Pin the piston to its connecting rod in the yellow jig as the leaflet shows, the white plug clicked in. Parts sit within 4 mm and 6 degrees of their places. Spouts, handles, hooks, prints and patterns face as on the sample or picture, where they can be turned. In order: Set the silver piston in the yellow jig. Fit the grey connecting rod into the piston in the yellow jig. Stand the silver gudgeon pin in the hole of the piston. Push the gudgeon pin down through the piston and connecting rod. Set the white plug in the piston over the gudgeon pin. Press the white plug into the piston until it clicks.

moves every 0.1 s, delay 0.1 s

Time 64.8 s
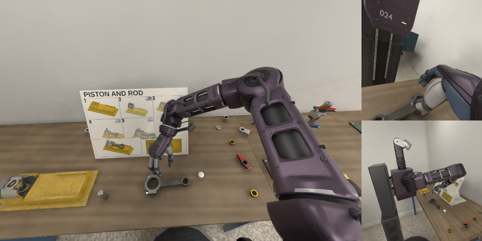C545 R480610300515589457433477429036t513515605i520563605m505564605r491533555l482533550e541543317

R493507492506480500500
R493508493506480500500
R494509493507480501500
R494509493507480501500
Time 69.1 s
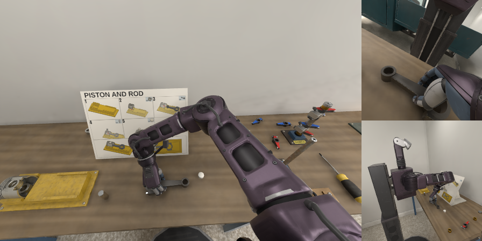C545 R478636296531595502507500400020t512521604i519553605m503554605r491533552l483533547e516561315

hold
Rm503483492r500500498l500500498
Rr500496502l502498503
Rl502498503
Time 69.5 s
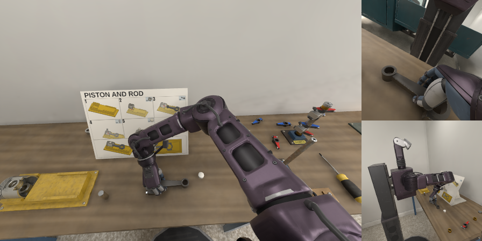C545 R478636296531595502507500400020t512521604i520553605m504554605r492533550l482533545e516561315

Rl502498503
Rm498482491r500499501l502499502
hold
hold
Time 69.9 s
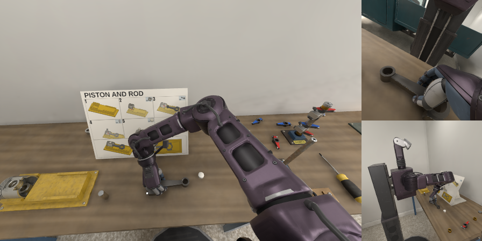C545 R478636296531595503507500400020t512521604i521553605m504554605r492529554l484530549e516561315

hold
hold
hold
hold
R500496499
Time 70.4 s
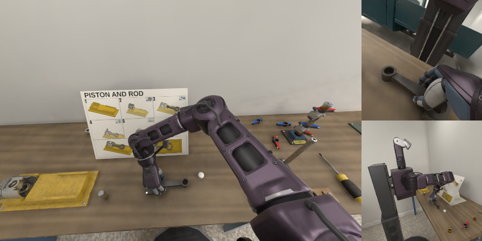C545 R478636296531595502507500400020t512521604i520553605m502554605r492529554l484530549e516561315

R500491499500501500500e499488501
R499484499500503500500e501482502
R498478499500505501500e503478502
R497474498500508500500
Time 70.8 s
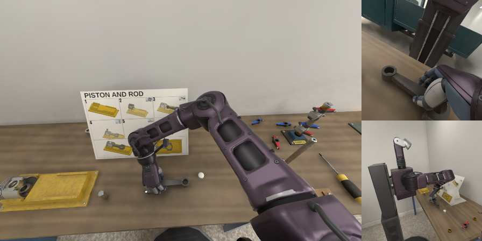C545 R478632296531595502505500400020t512521604i520553605m502554605r492529554l484530549e516558315

R497472498500512500500
R496476497500516500500
R496477498500520500500
R495478498500521500500
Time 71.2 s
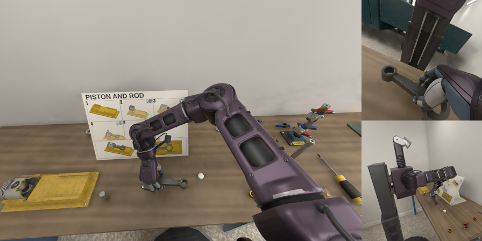C545 R477625296531595496488500401020t512521604i520553605m502554605r492529554l484530549e519553316

R495479497500521500500
R495479497500521500500e521490501
R495479496500521500500e521490501
R495480497500521500500
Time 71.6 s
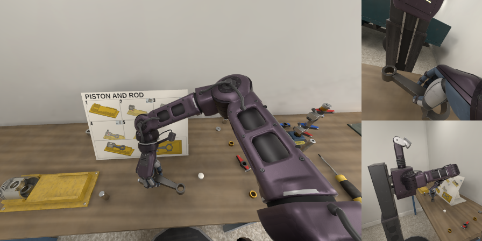C545 R475616295528595488461500408020t512521604i520553605m502554605r492529554l484530549e527547317

R494481496500520500500
R491486495500521500500
R489489493500521500500
R486493492500521500500
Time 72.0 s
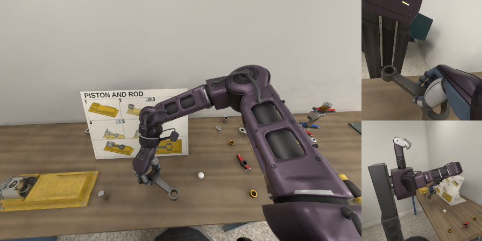C545 R472610293524595481438500422020t512521604i520553605m502554605r492529554l484530549e533542317

R484496490500520500500
R483498490501520500500
R483498489501521500500
R483498489500521500500
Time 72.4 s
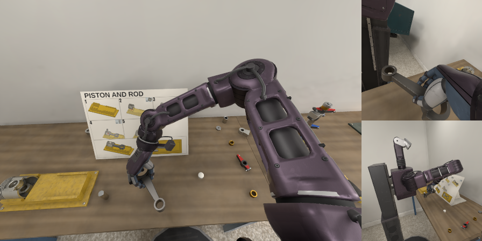C545 R466609290519595475419501441020t512521604i520553605m502554605r492529554l484530549e534539317

R483498489500521500500
R483498489500520500500
R483496490501520500500
R485495491500519500500
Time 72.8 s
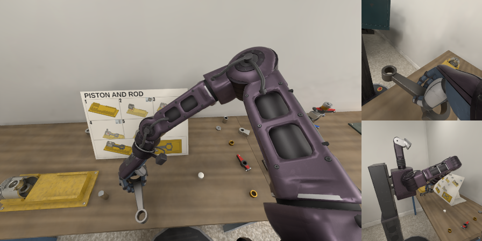C545 R460609286511595471406501465020t512521604i520553605m502554605r492529554l484530549e531533315

R488494493501516501500
R492495494500512501500
R495496496500507500500
R497497497500504500500
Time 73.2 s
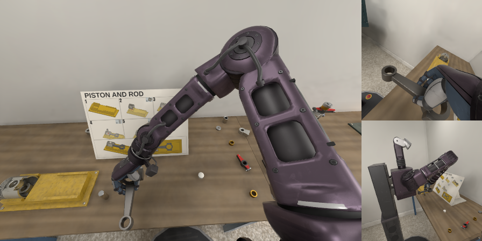C545 R456607283505595470401500484020t512521604i520553605m502554605r492529554l484530549e526524313

hold
hold
hold
hold
B498504497
